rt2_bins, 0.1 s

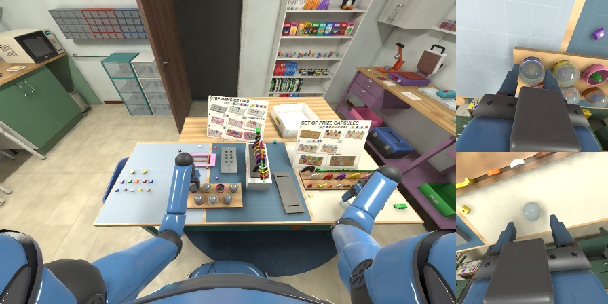R 435 -632 896, 0 0 -100, -9 -100 0, 73. L 520 190 881, 0 0 -100, -6 -100 0, 51. Base. Head 0 49. Camera 109 0 1630, 66 0 -75, 0 -100 0

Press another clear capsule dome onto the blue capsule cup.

0 128 128 128 128 128 128 58 128 128 127 128 128 128 136 128 128 128 128 128
